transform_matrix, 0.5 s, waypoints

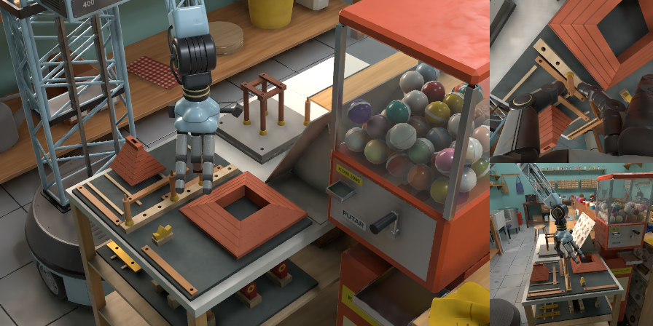R 740 -150 943, 4 -4 -100, 68 -73 6, 23, tips 0 -25 176, 30 122 159, 0 21 178, -30 122 159. Camera 1872 -1013 2041, -59 52 -62, 68 74 -2
matrix: 0.729 0.684 0.036 0.740 0.685 -0.727 -0.044 -0.150 -0.004 0.057 -0.998 0.943; gripper: 0.023; thumb: 0.000 -0.025 0.176; index: 0.030 0.122 0.159; middle: 0.000 0.021 0.178; ring: -0.030 0.122 0.159

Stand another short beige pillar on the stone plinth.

matrix: 0.729 0.684 0.036 0.740 0.685 -0.727 -0.045 -0.150 -0.004 0.057 -0.998 0.943; gripper: 0.000; thumb: 0.000 -0.019 0.176; index: 0.030 0.125 0.156; middle: 0.000 0.013 0.178; ring: -0.030 0.124 0.157
